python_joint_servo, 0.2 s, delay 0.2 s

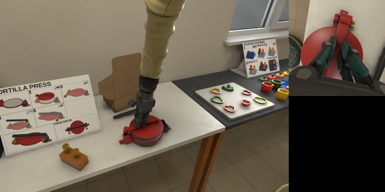R joints 111 -8 -29 105 94 -35 62, 697 -385 94, 17 9 -98, 44 -90 -1, 16. Torso joints 824. Base. Camera 637 212 621, 6 -85 -53, -100 -7 0
arm.servo_j([1.939, -0.145, -0.509, 1.841, 1.638, -0.618, 1.079])
arm.gripper.move(0.016)
torso.move(0.824)
base.move(0.000, 0.000, 0.000)

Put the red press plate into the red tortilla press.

arm.servo_j([1.929, -0.145, -0.504, 1.833, 1.639, -0.610, 1.082])
arm.gripper.move(0.000)
